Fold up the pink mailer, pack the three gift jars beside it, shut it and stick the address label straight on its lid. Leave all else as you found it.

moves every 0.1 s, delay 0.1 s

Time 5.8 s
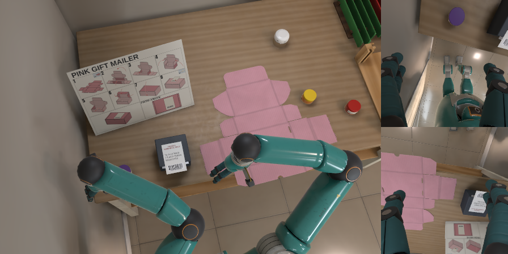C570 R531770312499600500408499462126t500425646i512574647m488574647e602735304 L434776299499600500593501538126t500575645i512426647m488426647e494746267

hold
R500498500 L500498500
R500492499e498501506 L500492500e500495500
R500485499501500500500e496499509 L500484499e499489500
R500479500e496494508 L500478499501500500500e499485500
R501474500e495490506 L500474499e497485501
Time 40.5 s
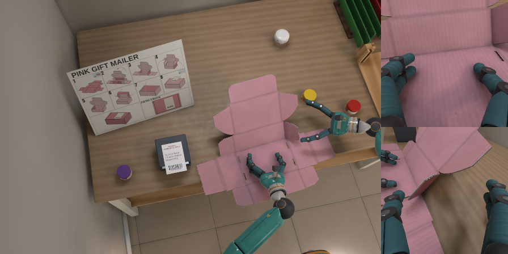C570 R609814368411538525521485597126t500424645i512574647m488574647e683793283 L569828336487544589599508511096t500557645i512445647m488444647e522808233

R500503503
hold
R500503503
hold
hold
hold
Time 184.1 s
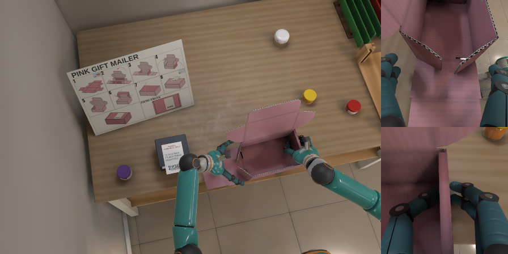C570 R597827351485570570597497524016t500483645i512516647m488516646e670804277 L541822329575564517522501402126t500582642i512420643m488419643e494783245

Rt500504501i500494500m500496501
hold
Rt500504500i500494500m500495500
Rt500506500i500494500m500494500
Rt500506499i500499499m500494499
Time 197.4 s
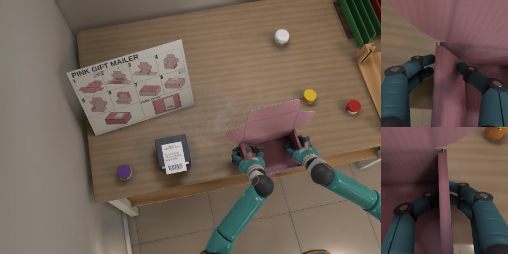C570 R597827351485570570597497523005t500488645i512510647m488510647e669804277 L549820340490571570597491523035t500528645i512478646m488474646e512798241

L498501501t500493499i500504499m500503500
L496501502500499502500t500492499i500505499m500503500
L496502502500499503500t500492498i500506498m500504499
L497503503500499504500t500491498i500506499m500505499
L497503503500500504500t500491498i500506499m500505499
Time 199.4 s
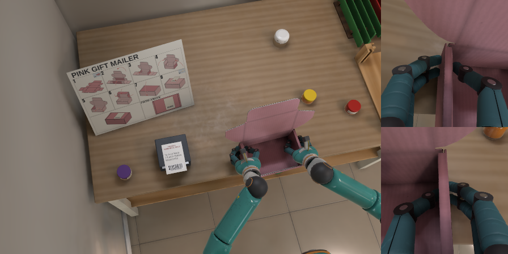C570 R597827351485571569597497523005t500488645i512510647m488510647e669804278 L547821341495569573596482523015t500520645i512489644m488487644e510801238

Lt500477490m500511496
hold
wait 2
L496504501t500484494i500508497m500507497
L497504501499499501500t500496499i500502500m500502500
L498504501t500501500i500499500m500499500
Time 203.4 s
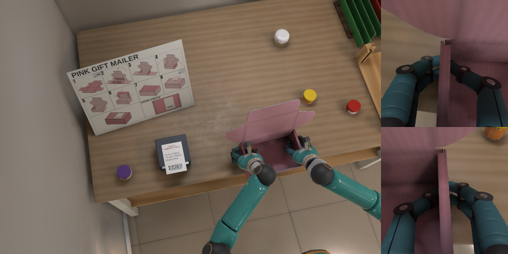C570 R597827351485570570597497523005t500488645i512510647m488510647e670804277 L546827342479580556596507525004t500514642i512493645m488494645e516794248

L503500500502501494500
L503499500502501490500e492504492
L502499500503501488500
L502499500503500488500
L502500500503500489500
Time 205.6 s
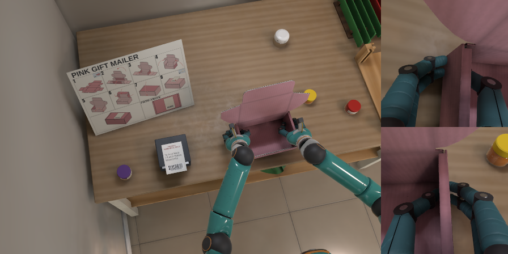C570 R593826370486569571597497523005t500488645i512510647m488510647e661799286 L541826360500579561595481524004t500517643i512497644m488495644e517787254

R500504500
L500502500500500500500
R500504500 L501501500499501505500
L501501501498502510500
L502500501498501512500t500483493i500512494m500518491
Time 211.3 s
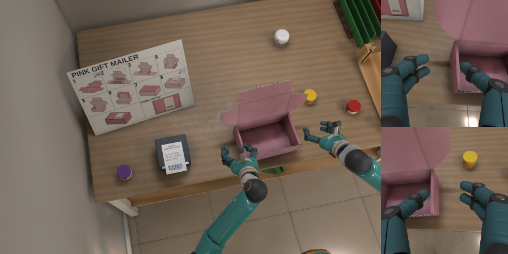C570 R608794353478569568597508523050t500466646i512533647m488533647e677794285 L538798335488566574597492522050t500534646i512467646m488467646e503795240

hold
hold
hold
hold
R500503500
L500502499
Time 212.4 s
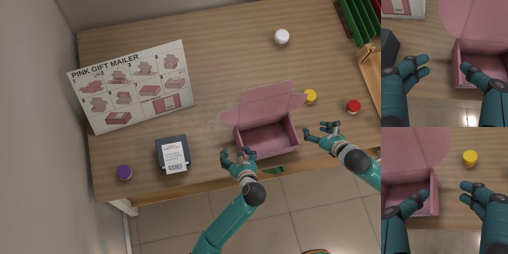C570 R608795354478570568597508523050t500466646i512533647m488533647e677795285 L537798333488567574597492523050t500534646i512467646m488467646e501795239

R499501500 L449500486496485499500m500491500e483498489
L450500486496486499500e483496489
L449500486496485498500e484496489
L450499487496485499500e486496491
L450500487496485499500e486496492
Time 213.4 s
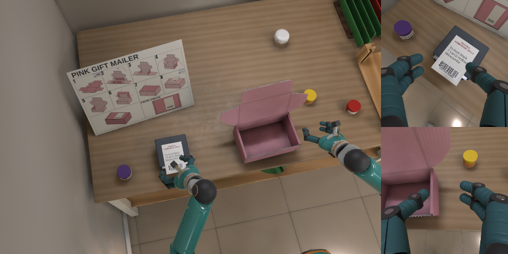C570 R608795354478570568597508523050t500466646i512533647m488533647e676795285 L480798319457577547569495572069t500544646i512458646m488458646e486791230

L450514494496485499500e493493499
L450515496497486499500e494492501
L451517496496486499500e495492503
L453516496497487499500e496491506
L472510498498492500500e498494504
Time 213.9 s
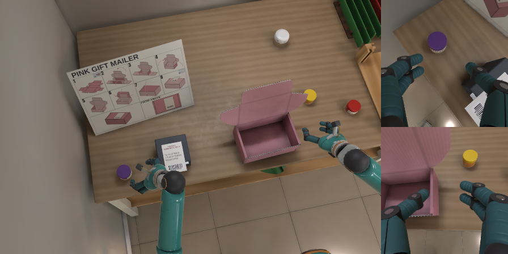C570 R608795354478570568597508523050t500466646i512533647m488533647e676795285 L452807316449581528547499588069t500544646i512458646m488458646e482786229

L491503499
hold
hold
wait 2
L501499501
hold
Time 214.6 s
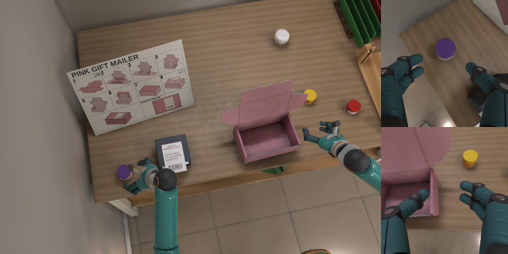C570 R608795354478570568597508523050t500466646i512533647m488533647e676795285 L448809316447581525543501590069t500544646i512458646m488458646e482785230

hold
L500500500
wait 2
L489513504
L479526508
L479529508
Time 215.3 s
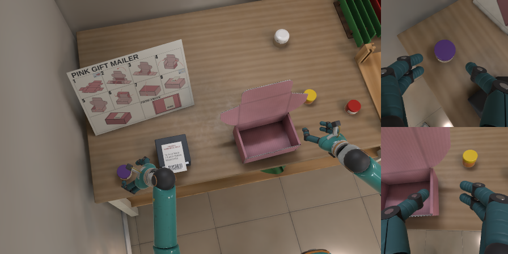C570 R608795354478570568597508523050t500466646i512533647m488533647e676795285 L445812317447581525543501590069t500544646i512458646m488458646e482785231

L483524507
L486522506
L487519505
L492512503
hold
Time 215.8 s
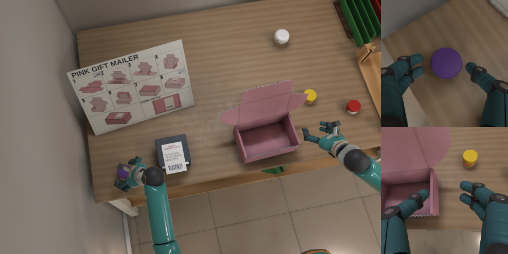C570 R608795354478570568597508523050t500466646i512533647m488533647e676795285 L436824321447581524543501590069t500544646i512458646m488458646e484784234

hold
hold
Lt500495500i500505500m500505500
hold
Li500505500m500505500
Lt500495500i500505500m500505500
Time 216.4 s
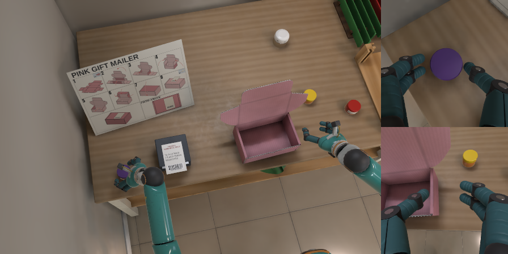C570 R608795354478570568597508523050t500466646i512533647m488533647e676795285 L436824321447581525543501590061t500540646i512462646m488462646e484784234

Lt500495500i500505500m500505500
Lt500495500i500505500m500505500
Lt500495500i500505500m500505500
Lt500500499i500505500m500505500
Li500505500m500505500
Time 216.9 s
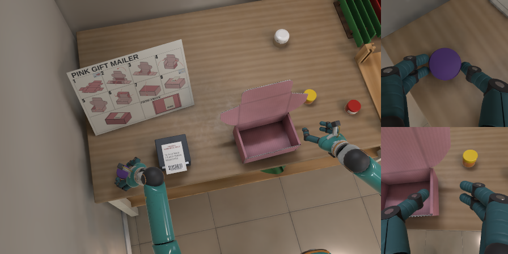C570 R608795354478570568597508523050t500466646i512533647m488533647e676795285 L436824321447581525543501590050t500534646i512468647m488468646e484784234

Lt500502500i500499500m500505500
Li500499500m500505500
Lm500505500
Lt500497500i500503500m500502500
Lt500490498i500508498m500505498
Lt500484496i500512497m500509497
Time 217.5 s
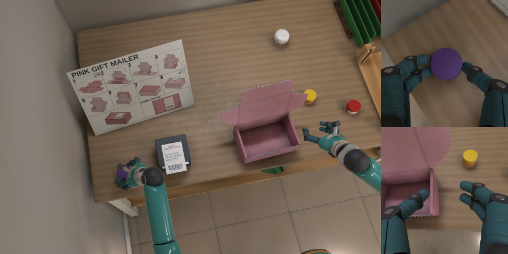C570 R608795354478570568597508523050t500466646i512533647m488533647e676795285 L436824321447581525543501590048t500536646i512469647m488473647e484784234

Lt500484497i500511498m500511497
Lt500484497i500512498m500512497
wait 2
L500479501
L501458501e490485503
L504447501
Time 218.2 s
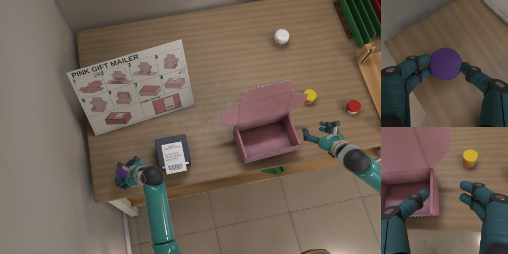C570 R608795354478570568597508523050t500466646i512533647m488533647e676795285 L436818322447581525543500590044t500534645i512471646m488474646e484784234

L511452502500502500500
L526462506500505500500
L542476510500508499500
L552489513499510500500e509505507
L556496514500511500500e511507507
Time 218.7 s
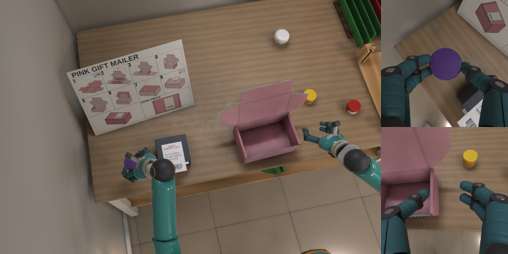C570 R608795354478570568597508523050t500466646i512533647m488533647e676795285 L450798324450581530551500586044t500534645i512471646m488474646e482779237

L557500514500512500500
L556500513500512500500
L557500513500511499500
L558500514500511499500e518504513
L557500514499511500500e518502514
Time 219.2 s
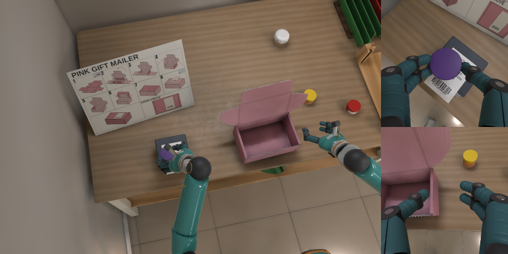C570 R608795354478570568597508523050t500466646i512533647m488533647e676795285 L482798331458581540569500573044t500534645i512471646m488474646e490783241

L556500514500512500500e520502514
L557500514500512499500e522502514
L557499514500511499500e523500515
L557500514500511500500e524499516
L557500513500512500500e525498515
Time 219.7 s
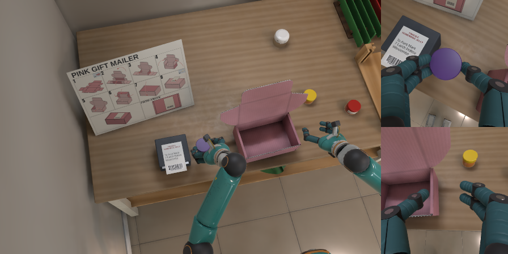C570 R608795354478570568597508523050t500466646i512533647m488533647e676795285 L513798339467581548583500556044t500534645i512471646m488474646e502784249

L557499514500512500500e526496515
L557499514500511499500e527495515
L557500514500511499500e528494514
L556499513500512500500e529492513
L556498514500512500500e529490513
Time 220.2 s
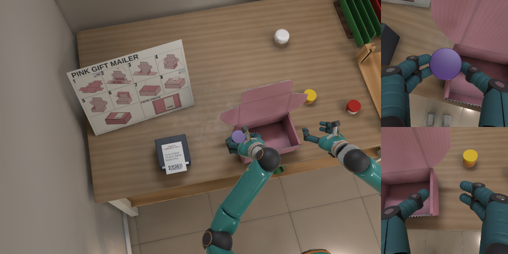C570 R608795354478570568597508523050t500466646i512533647m488533647e676795285 L545797346478581554593500537044t500534645i512471646m488474646e517782257

L553500513500511499500e528490511
L533500507
L511498502501502500500
hold
hold
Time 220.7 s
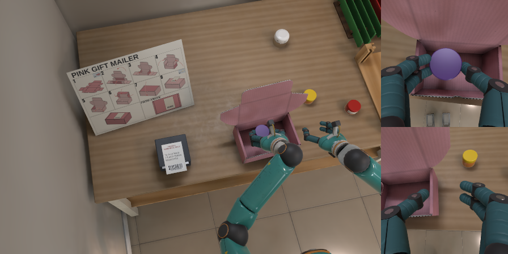C570 R608795354478570568597508523050t500466646i512533647m488533647e676795285 L563797350485581556597500526044t500534645i512471646m488474646e528778262

hold
hold
L498513506
L496527512
L496532513
L496529512
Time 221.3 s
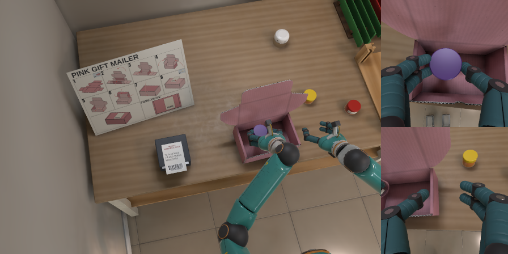C570 R608795354478570568597508523050t500466646i512533647m488533647e676795285 L562803352485581556597500526044t500534645i512471646m488474646e529779261

L497527510
L498525507
L499521505
L499520504
L499518503
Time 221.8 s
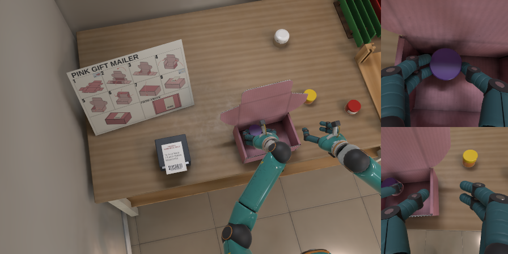C570 R608795354478570568597508523050t500466646i512533647m488533647e676795285 L561817357485581556597500526044t500534645i512471646m488474646e532781260

L499517503e500501500
L500510502
hold
hold
L500500501500500500500
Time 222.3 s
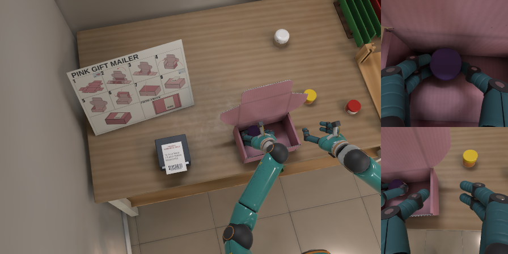C570 R608795353478570568597508523050t500466646i512533647m488533647e676795285 L560823359485581557597500525044t500534645i512471646m488474646e532782260

hold
hold
hold
L500500500
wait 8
Lt500491498i500507498m500506499
Lt500499500i500501500m500501500
Lt500501500i500499500m500499500
Lt500503500i500497500m500497500
Lt500503500i500496500m500496500
Lt500503500
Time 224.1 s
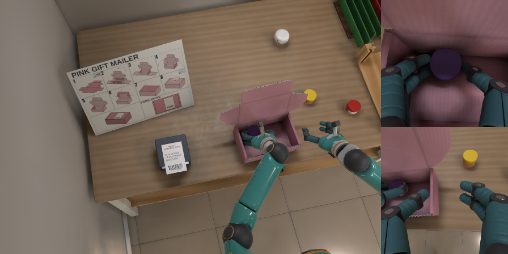C570 R608795354478570568597508523050t500466646i512533647m488533647e676795285 L560823359485581557597500525048t500536646i512469647m488472646e532782260

Lt500501500i500497500m500495500
Lt500499500m500495500
Li500498500
hold
L500493498m500498500
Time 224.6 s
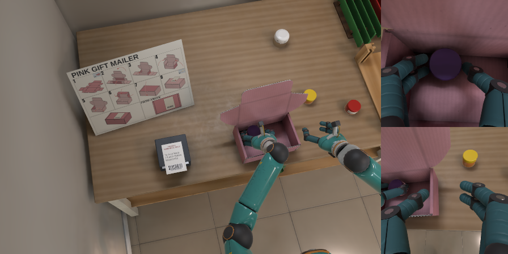C570 R608795354478570568597508523050t500466646i512533647m488533647e676795285 L561823359485581557597500525054t500537646i512465646m488466646e532782260

L500479495499500500500m500498500
L501465491
L503456486
L497455481500500500500e484496501
L484460476501500500500e475501496
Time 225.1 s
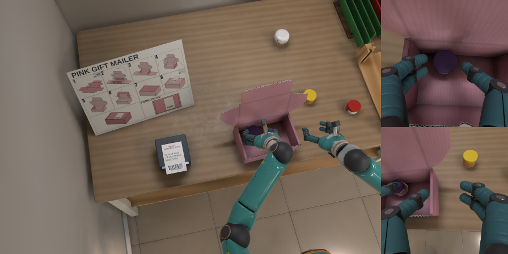C570 R608795354478570568597508523050t500466646i512533647m488533647e676795285 L561809355485581557597500525055t500537646i512465646m488464646e530780261

L469471474502500501500e467508489
L457483475503500501500e462512482
L450492476503500501500e460514477
L447494476503500501500e460512474
L448495476503500501500e461510472
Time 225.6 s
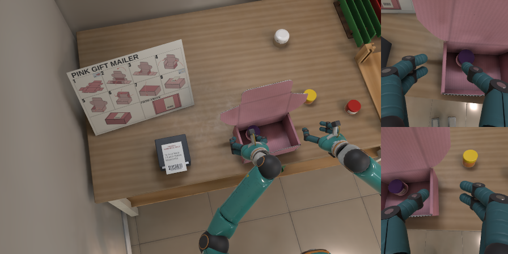C570 R608795354478570568597508523050t500466646i512533647m488533647e676795285 L543795342485578561597499525055t500537646i512465646m488464646e512785254

L449494477503500502500e463508471
L458496481502500502500e472505476
L479498490
L496499498
L500500501500499500500
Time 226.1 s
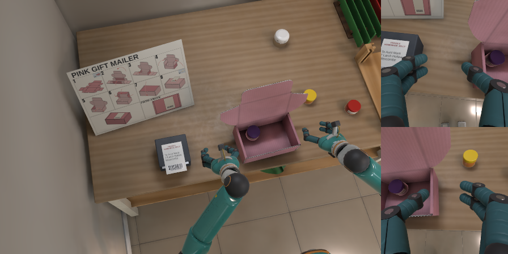C570 R608795354478570568597508523050t500466646i512533647m488533647e676795285 L521793332484575564597500525055t500537646i512465646m488464646e495788241

L500500501
hold
R504503508499497500500t500493500i500508500m500507500
R512509524498491498500t500490500i500510500m500510500
R519513537497487495500
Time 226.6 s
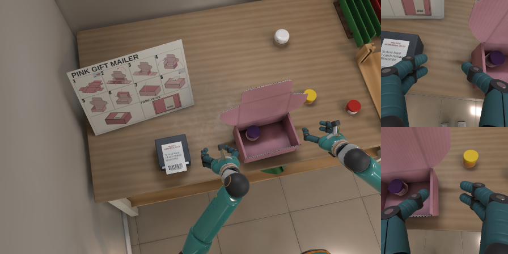C570 R608796355477570567597508525052t500465646i512534647m488534647e677794285 L521793332483575564597500526055t500537646i512465646m488464646e495788241

R521514541496485495500
R521514542496485495500
R521515541497485495500
R520514541497485496500
R521514542496484496500
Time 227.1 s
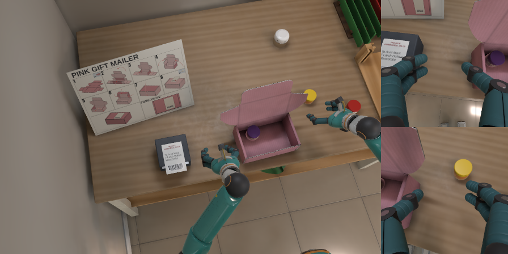C570 R619804376467577555587502549069t500456646i512542647m488543647e682785290 L521793332483575564597500526055t500537646i512465646m488464646e496788241

R517511533497487496500
R509506517
hold
hold
hold
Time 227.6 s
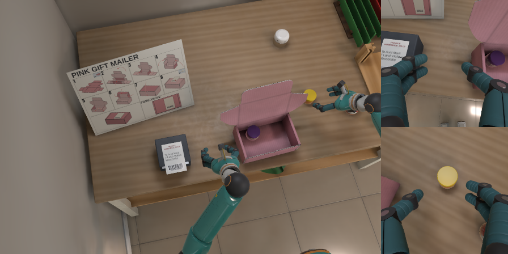C570 R626809389462581545577501563069t500456646i512542647m488543647e678778297 L521793333483575564597500526055t500537646i512465646m488464646e496788241

hold
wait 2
R500499500
hold
R500500501
hold
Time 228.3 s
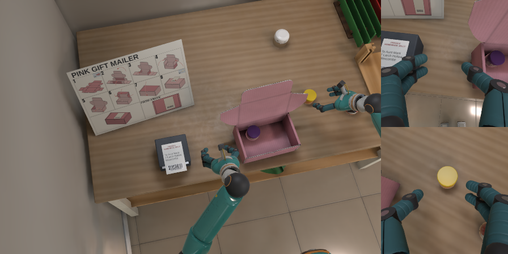C570 R626808389462581545578501563069t500456646i512542647m488543647e678778297 L521793332483575564597500526055t500537646i512465646m488464646e496788241

R499501501
R495512509
R490524517
R488527518
R489524515
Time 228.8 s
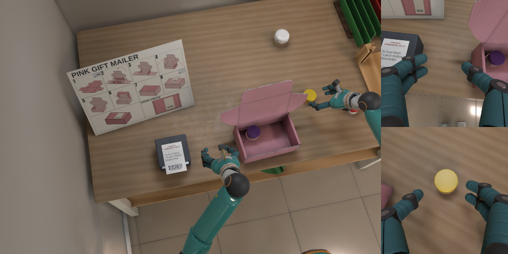C570 R623815394462581545577501563069t500456646i512542647m488543647e674779298 L521793332483575564597500526055t500537646i512465646m488464646e496788241

R490521513
R491519511
R494512507
hold
hold
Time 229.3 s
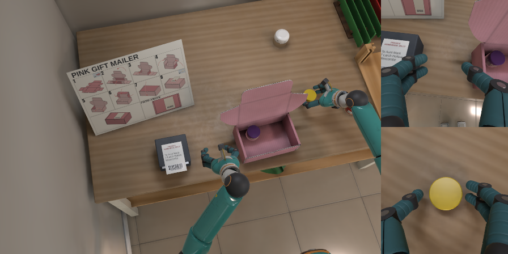C570 R619825400462581545577501563069t500456646i512542647m488543647e663778302 L521793333483575564597500526055t500537646i512465646m488464646e496788241

R500500500
hold
Rt500503500i500497500m500497500
Rt500505500i500495500m500495500
hold
Rt500505500i500495500m500495500
